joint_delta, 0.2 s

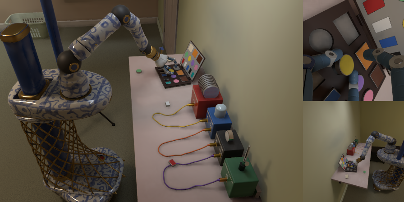R joints -44 57 10 95 60 -30 17, 534 441 39, 67 25 -70, 64 -67 37, 40, tips 0 -29 146, 23 13 146, -24 14 147. Torso joints 589. Base. Camera 573 -1028 1002, -9 76 -65, 99 12 0

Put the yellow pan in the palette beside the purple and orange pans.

R501501502501492496507501t500499500i501501500m499501500
